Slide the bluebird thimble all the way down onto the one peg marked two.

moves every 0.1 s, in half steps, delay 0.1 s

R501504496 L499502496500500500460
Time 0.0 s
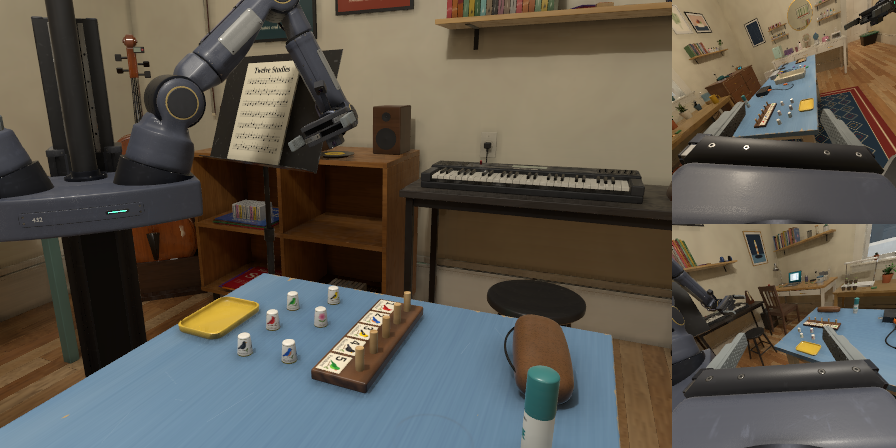C515 R382513413597507522521513403110e298445430 L487525502480507402411541521110e465452555

L501504490502500500460
L500506477504502501460
L500510459508504500500
L499514438513504499460
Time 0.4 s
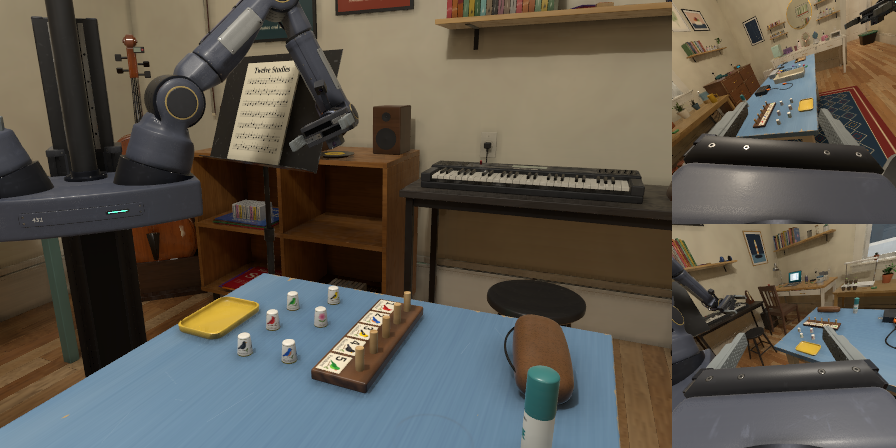C515 R382513413597507522521513403110e298445430 L487525498479510403411540524089e465451553

L500518418515506500460
L500524401518508501468
L502526395520508501500
L502526393521506499500
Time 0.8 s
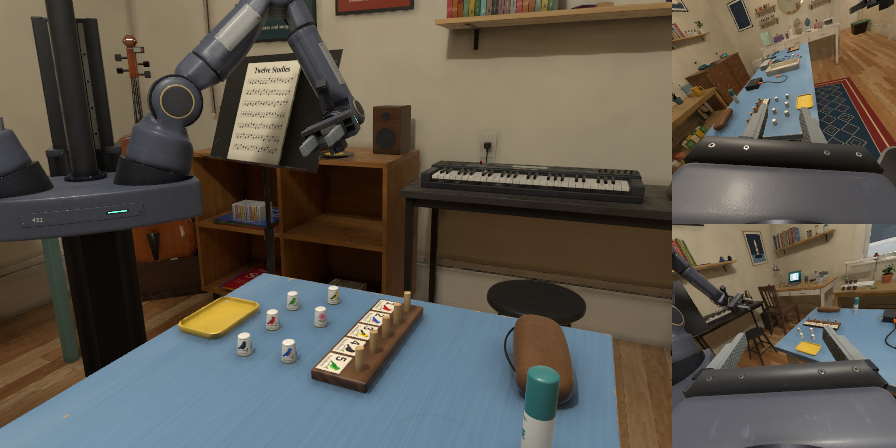C515 R382513413597507522521513403110e298445430 L487529481474519405412537532043e467451548

L504528396521506499500
L504530394520508501500
L506530394520508501500
L506530396521506499500
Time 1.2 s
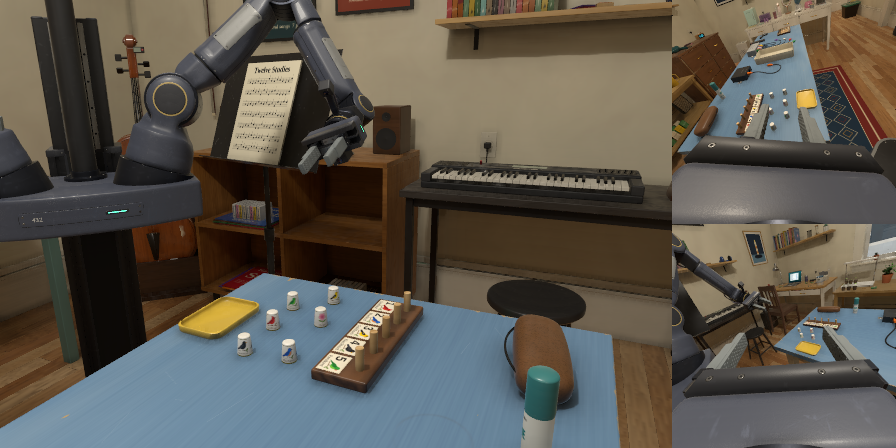C515 R382513413597507522521513403110e298445430 L488535456468534412415530543043e474454536

L505532398521506499500
L505534398520508501500
L505536398520508501500
L505536398521506499500
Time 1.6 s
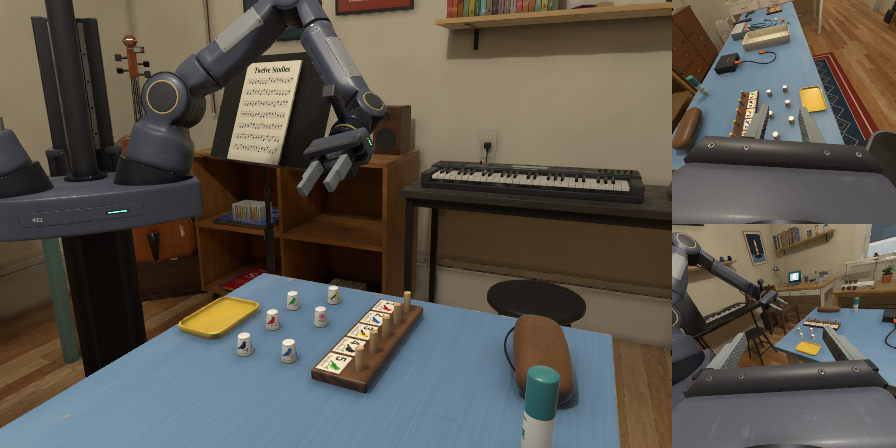C515 R382513413597507522521513403110e298445430 L489542435462546420417523552043e479460522

L503538398521506499500
L502540402521508499500
L500544401520508501500
L499548405520506501500
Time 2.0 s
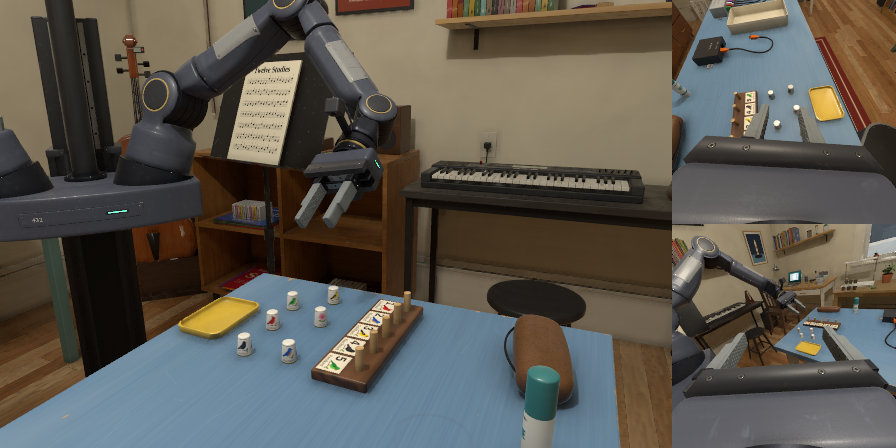C515 R382513413597507522521513403110e298445430 L489550413458558430421514560043e481468501

L497554406521506499500
L495560408521508499500
L493560422516506500500
L490560435515504500500
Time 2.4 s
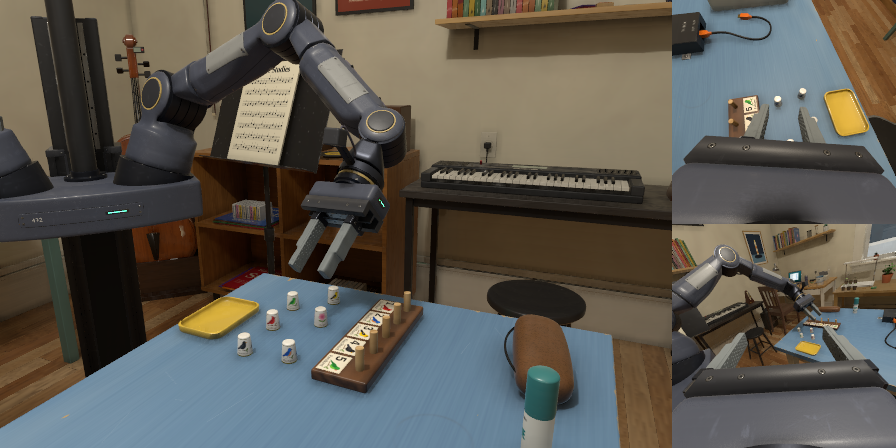C515 R382513413597507522521513403110e298445430 L488561395454567442424504565043e478482481

L489552454513504499500
L490538473508502500500
L496524484
hold
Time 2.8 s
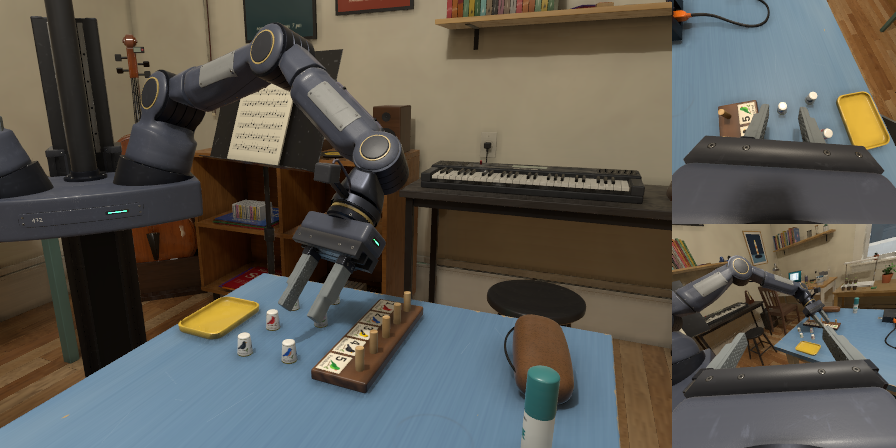C515 R382513413597507522521513403110e298445430 L485569389453571447426500567043e475491473

L503506495
hold
hold
L501510494500502500500
L497522489
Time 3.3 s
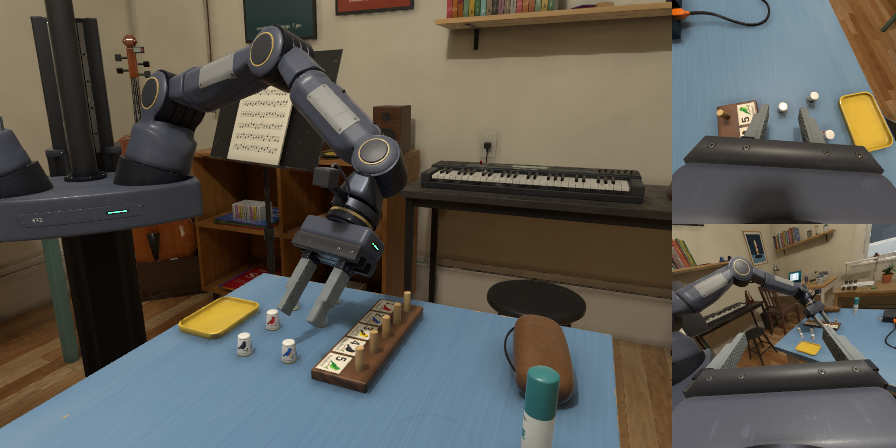C515 R382513413597507522521513403110e298445430 L485570389453571447426500567043e475491472

L494534484
L490540481
L490538481
L494530484
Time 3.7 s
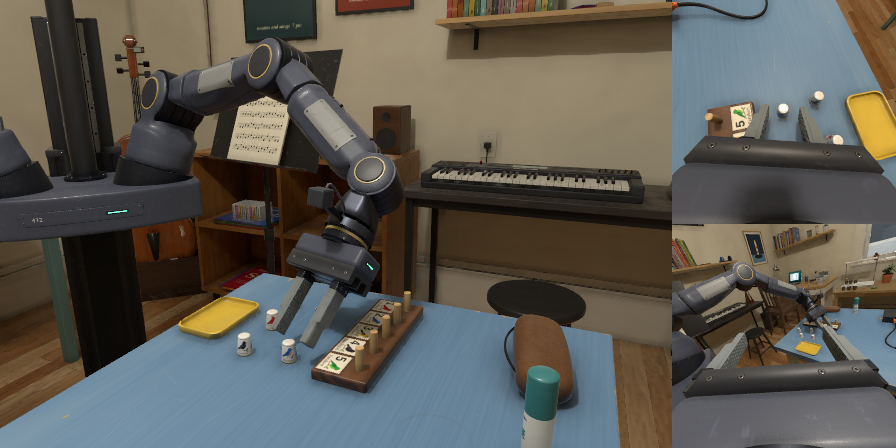C515 R382513413597507522521513403110e298445430 L483576386452571448426500567043e475496470

L497520489
hold
L503504495
hold
hold
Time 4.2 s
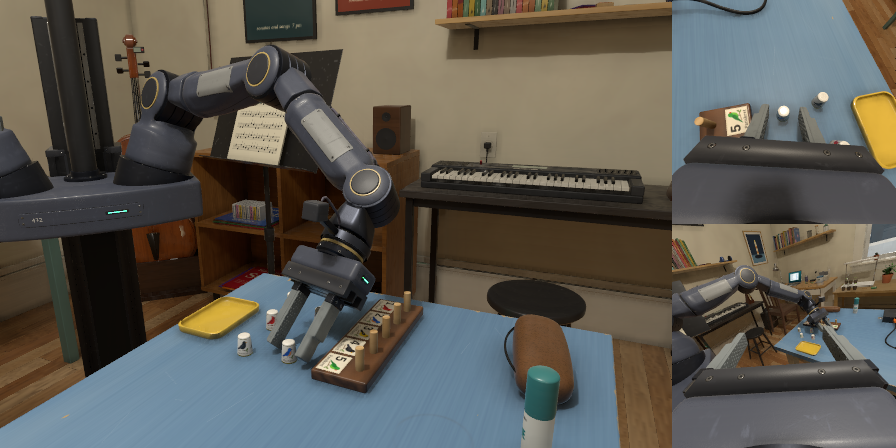C515 R382513413597507522521513403110e298445430 L482579385452571447426500567043e474499469

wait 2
L504506493
L506508491
hold
L503504495
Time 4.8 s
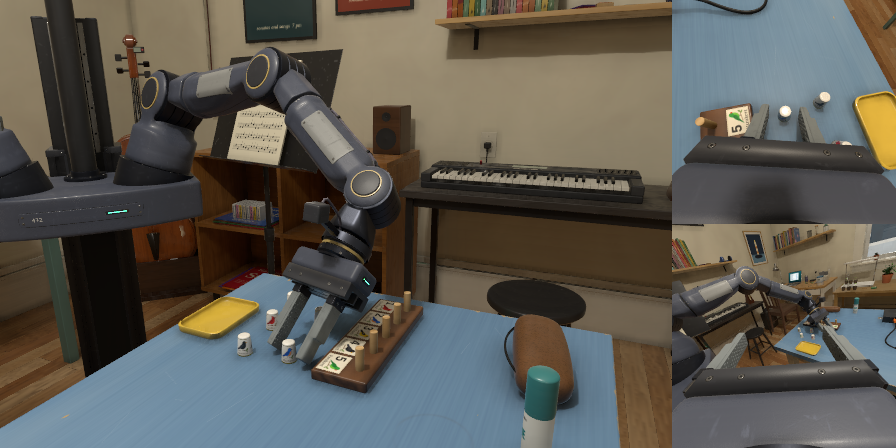C515 R382513413597507522521513403110e298445430 L482579384452571448426500567043e474500468

hold
L503504497502500500472
hold
hold
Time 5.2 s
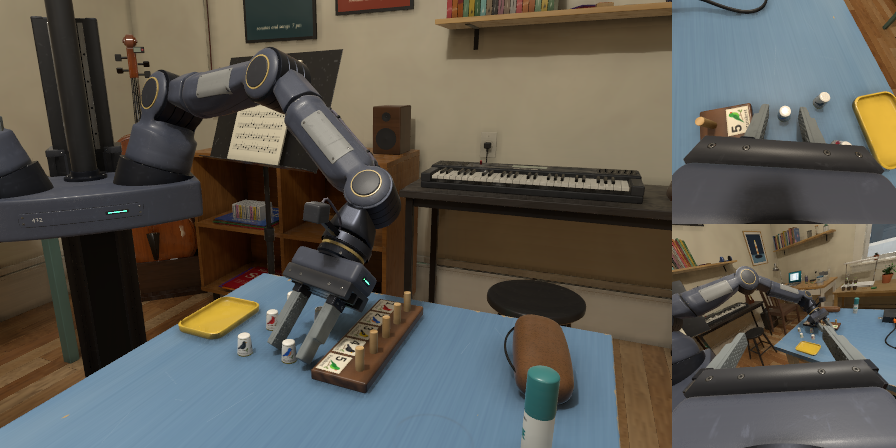C515 R382513413597507522521513403110e298445430 L482579385452571448426500567043e474500468

L503504495
hold
hold
L503504495500500500493
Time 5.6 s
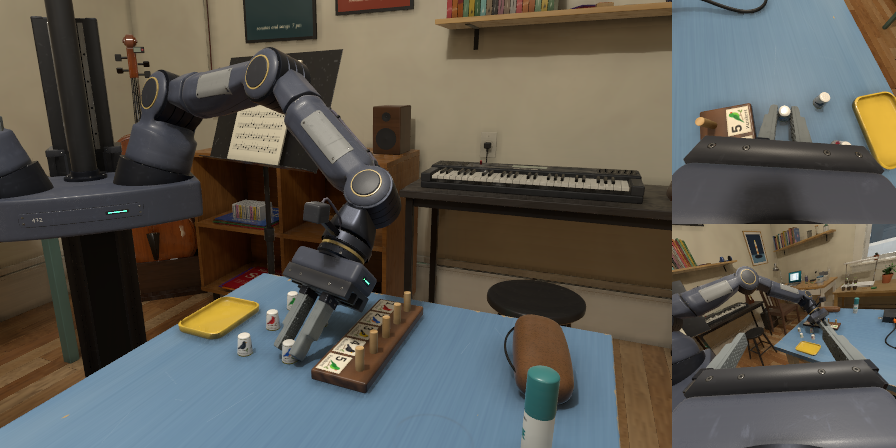C515 R382513413597507522521513403110e298445430 L482579384452571448426500567018e474500468

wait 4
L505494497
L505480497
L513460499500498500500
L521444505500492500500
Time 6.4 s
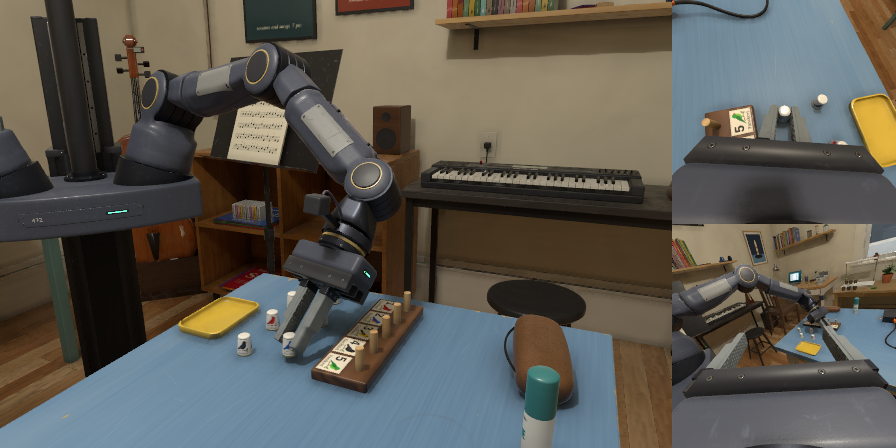C515 R382513413597507522521513403110e298445430 L483574385453571448426500567018e474496469

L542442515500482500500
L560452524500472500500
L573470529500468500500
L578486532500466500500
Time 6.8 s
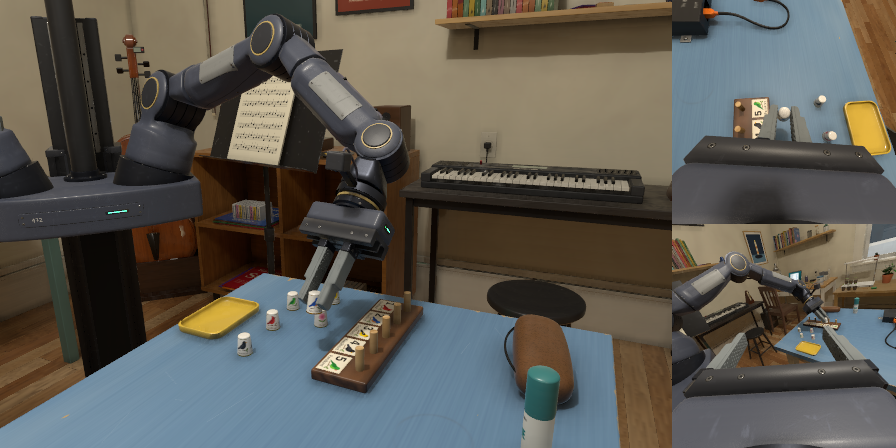C515 R382513413597507522521513403110e298445430 L494563390463571440415500552018e476484477

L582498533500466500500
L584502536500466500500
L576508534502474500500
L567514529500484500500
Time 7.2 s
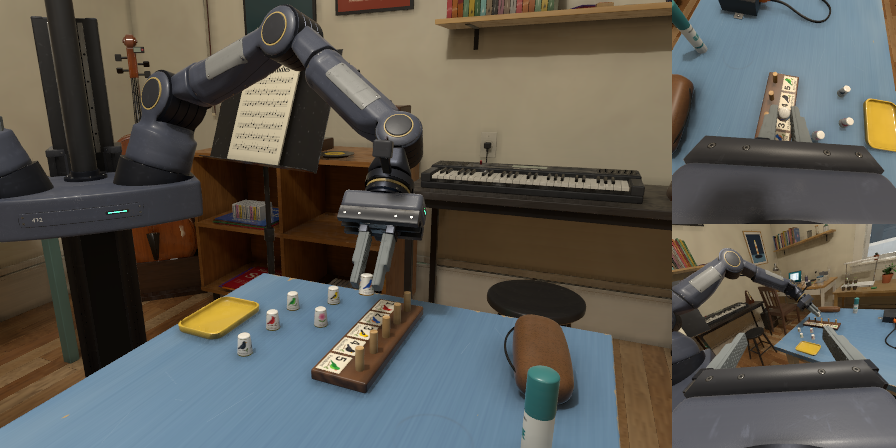C515 R382513413597507522521513403110e298445430 L511563398478571433405500531018e480482484

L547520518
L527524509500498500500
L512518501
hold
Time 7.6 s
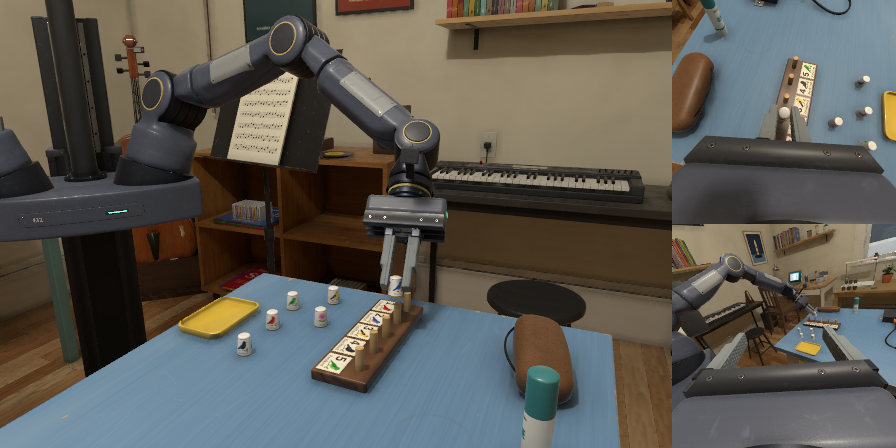C515 R382513413597507522521513403110e298445430 L517566402480571432404500528018e482485485

hold
hold
L501504496504500499500
L501504494509500498500
L503506495513500497500
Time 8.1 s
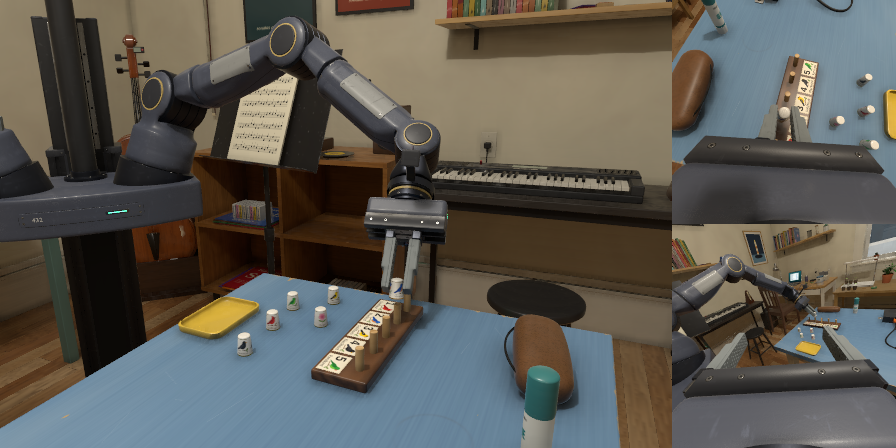C515 R382513413597507522521513403110e298445430 L517567402480572434404500528018e481485484

L503510495516500496500
L503512495516500494500
L503512497516500496500
L502514499509500496500
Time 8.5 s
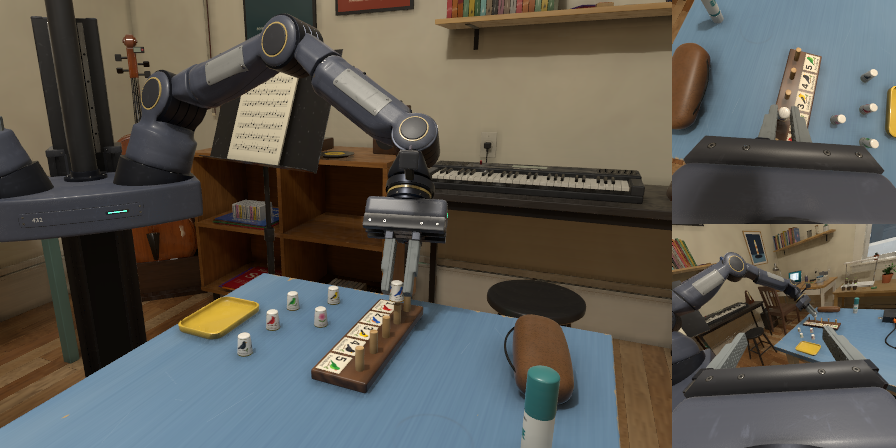C515 R382513413597507522521513403110e298445430 L517568401483579441404500528018e479485480

L504518499504500499500
L503520497
L503520495
L503518495
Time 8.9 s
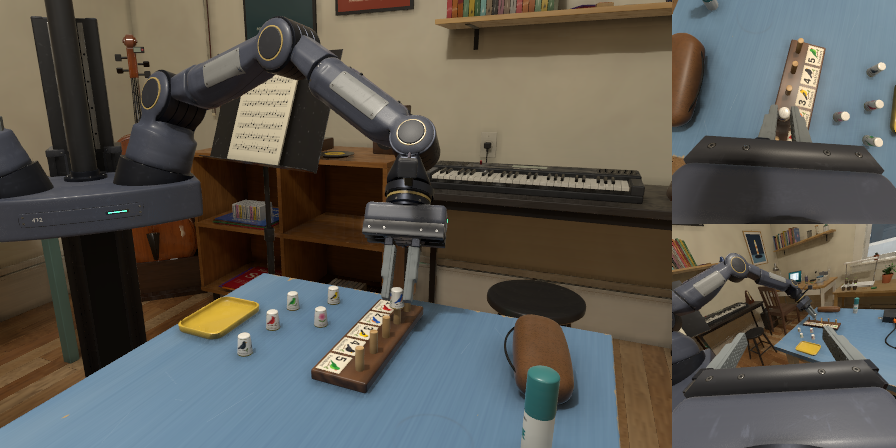C515 R382513413597507522521513403110e298445430 L517571402483582445404500528018e478487478

L503520497
L503520497
L503518497
L505512497
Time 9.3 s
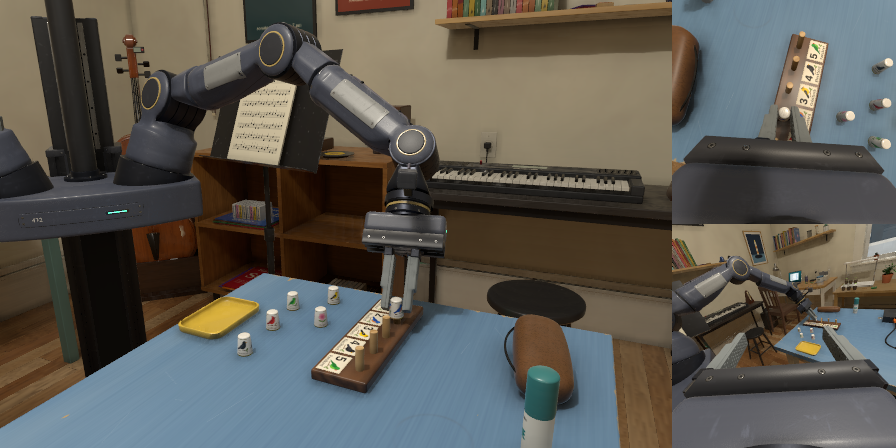C515 R382513413597507522521513403110e298445430 L517574402483581444404500528018e478489477

hold
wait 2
L503506497500500500516
hold
hold
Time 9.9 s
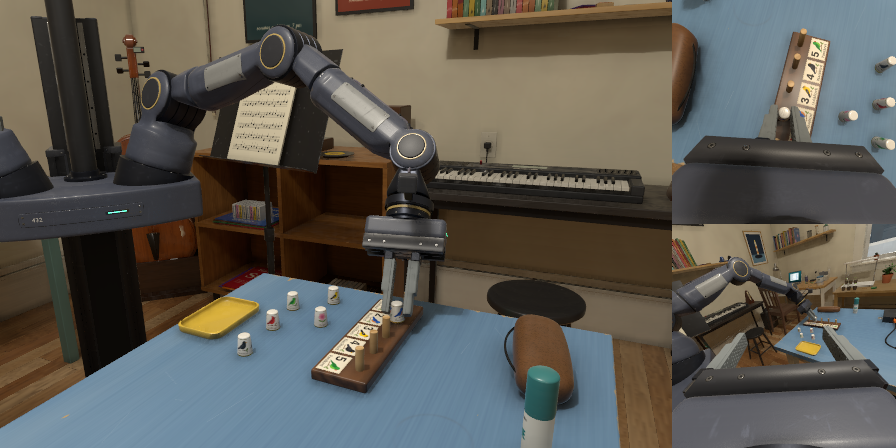C515 R382513413597507522521513403110e298445430 L517575402484581444404500528018e479490478

hold
hold
hold
L503500495
L503498495
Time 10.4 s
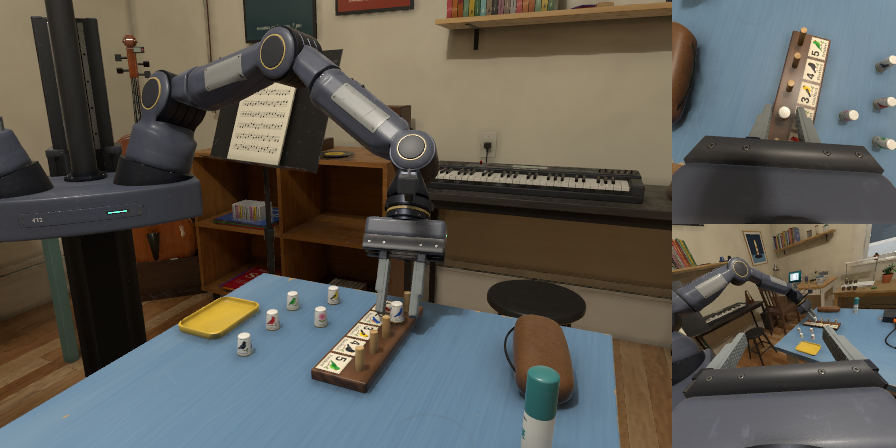C515 R382513413597507522521513403110e298445430 L517575402483581444404500528034e479490478

L502492499
L505486505
L507472512
L511456521
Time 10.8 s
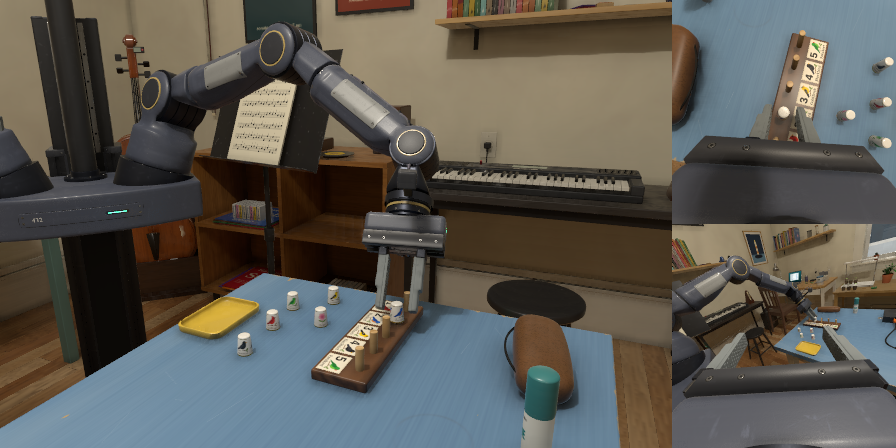C515 R382513413597507522521513403110e298445430 L518572403484581444404500528034e479486479

L513440530
L515428539
L516424543
L515436539
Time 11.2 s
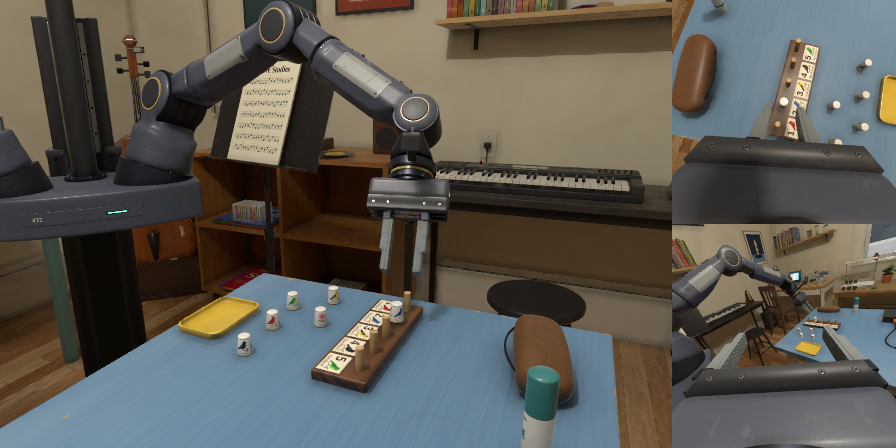C515 R382513413597507522521513403110e298445430 L520560409484581444404500528034e478477484

L513450530
L509468521
L505484512
L503496503
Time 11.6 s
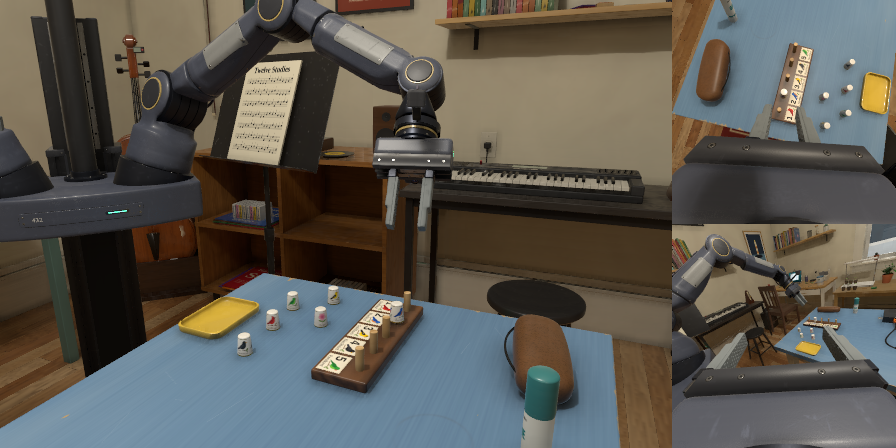C515 R382513413597507522521513403110e298445430 L522548417484581444404500528034e477468490

hold
L503502497
hold
hold
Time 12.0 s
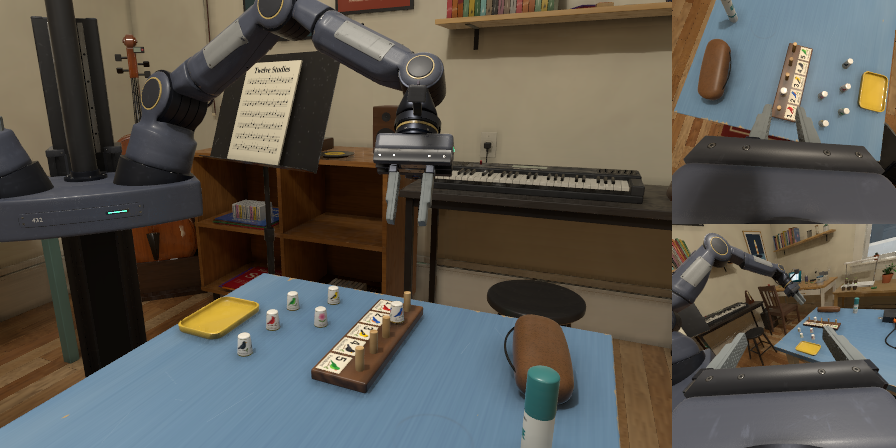C515 R382513413597507522521513403110e298445430 L522548418483581444404500528034e477468490

hold
hold
hold
hold
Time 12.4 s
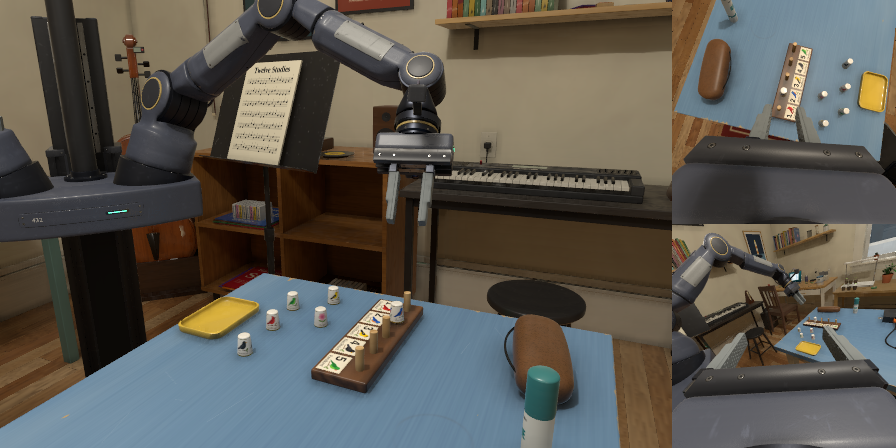C515 R382513413597507522521513403110e298445430 L522548418483581444404500528034e477468490

hold
hold
hold
hold
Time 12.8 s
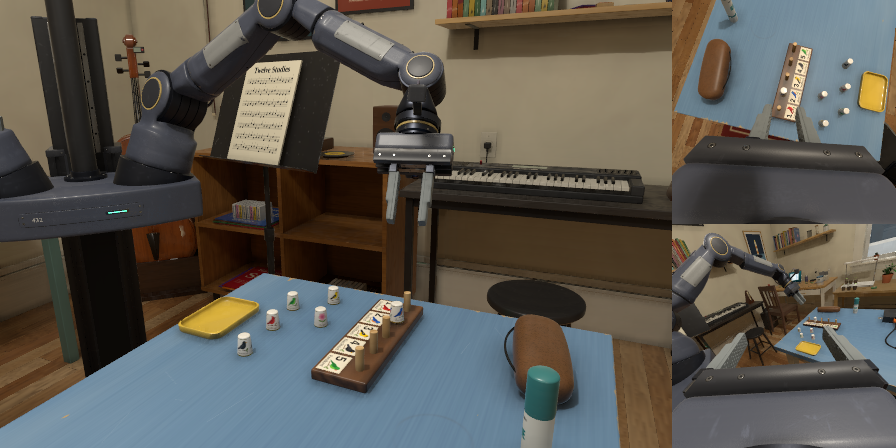C515 R382513413597507522521513403110e298445430 L522548418483581444404500528034e477468490

done
